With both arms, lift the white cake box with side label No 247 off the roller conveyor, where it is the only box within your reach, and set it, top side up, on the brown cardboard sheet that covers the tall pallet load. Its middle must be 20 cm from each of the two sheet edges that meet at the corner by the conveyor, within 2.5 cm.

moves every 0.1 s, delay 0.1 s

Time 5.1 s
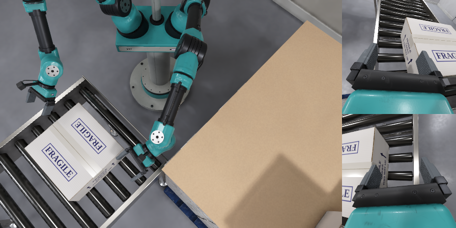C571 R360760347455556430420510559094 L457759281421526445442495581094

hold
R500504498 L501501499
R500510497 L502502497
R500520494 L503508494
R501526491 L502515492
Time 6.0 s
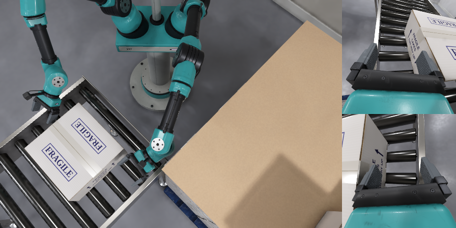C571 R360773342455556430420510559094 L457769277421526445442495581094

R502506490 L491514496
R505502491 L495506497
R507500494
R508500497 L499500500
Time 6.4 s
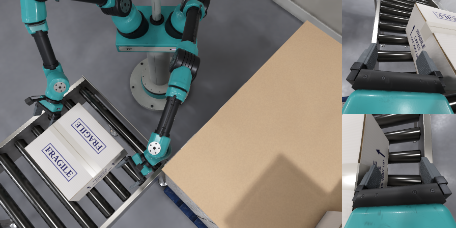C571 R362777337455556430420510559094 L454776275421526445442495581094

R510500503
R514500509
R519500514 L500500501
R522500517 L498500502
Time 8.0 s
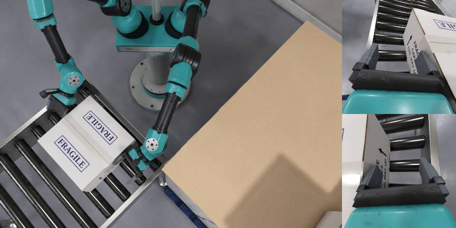C571 R375775345455557431420509560089 L451774279422526443440496580089

R509477494 L484478508
R509483494 L484483508
R509489494 L484490508
hold
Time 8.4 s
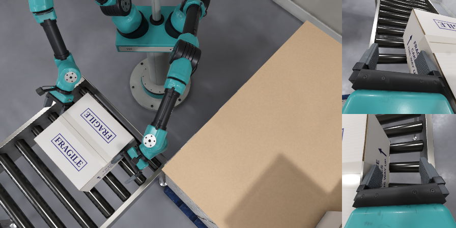C571 R375768345454557432421509560089 L451767279422526443440496580089

hold
L485497509
hold
hold
R509491494 L484492508
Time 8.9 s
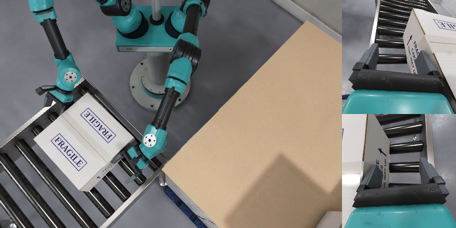C571 R375768345454557432421509560089 L451767279422526443440496580089

R509484494 L485484508500502501500
R510472493 L485472509
R510462492499498499500 L485463510
R512451492498497499500 L487452511500501501500
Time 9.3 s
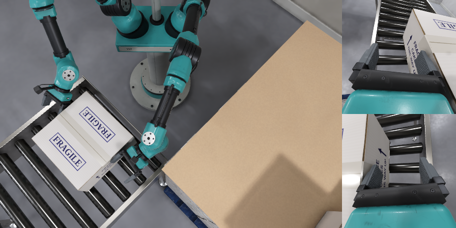C571 R375762345454557432421508560089 L451762279422527443440496580089

R514446491498497499500 L490446512
R519442491498496500500 L496443513500500502500
R523445490498496500500 L501446513500499501500
R528447489498495499500 L507447514500499501500
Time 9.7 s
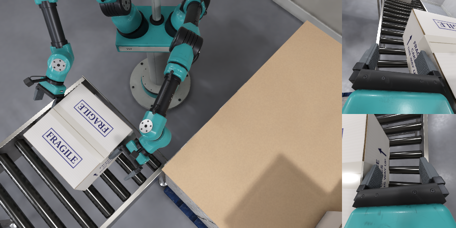C571 R377742344456558431419508558088 L454741280424526441438496578089

R532450488498494499500 L511449514500499501500
R536453488497494500500 L516453515500498501500
R539455487497494500500 L520456516500497501500
R543460486498493500500 L524461516500497501500
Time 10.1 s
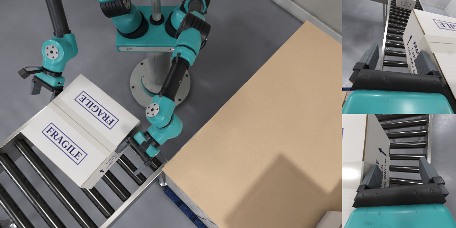C571 R384724343460558429416509554088 L464723282427527437434496575088

R546464485498493500500 L528465515500497501500
R549469485497493499500 L531470515500497501500
R552474484497492499500 L533474515500496501500
R554479484498492500500 L535479515500496501500
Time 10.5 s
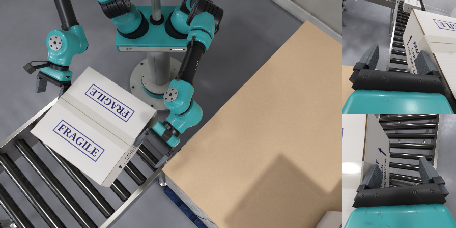C571 R399708339467558426412509546088 L485707286433526431428496569089

R555484484498492499500 L536484515500496501500
R558489483498492499500 L538490514500496501500
R559492483498492499500 L539493513500496501500
R560495482498492499500 L540496512501496501500
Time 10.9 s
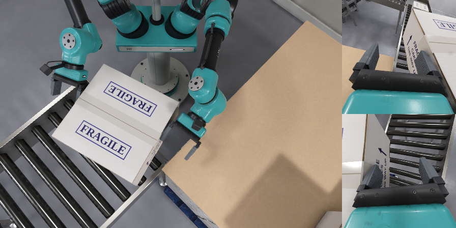C571 R417702334474558423408509537088 L508701290440526424421496562088

R559496483498492499500 L538496512500496501500
R561497483498492499500 L539498511500496501500
R562497483498492499500 L539498510500496501500
R563497482498492499500 L540498509500496501500
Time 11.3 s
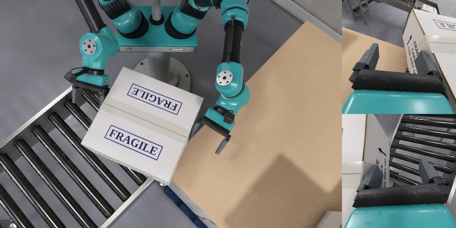C571 R438701328481558420404508528088 L532700293448526419416496553088

R563497482498492498500 L539498509501496501500
R564497482498491498500 L540499508501496501500
R564498482498491499500 L539500506500496501500
R566499481498492499500 L540501505500496501500
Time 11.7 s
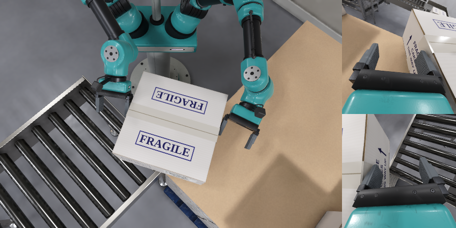C571 R459702321490558419402509519089 L556700296456526414411496545089

R566500481498493498500 L540501505500496501500
R567501482498492498500 L539502504500496501500
R568502482498492498500 L540503502500497501500
R568502482498493498500 L540503501500497501500
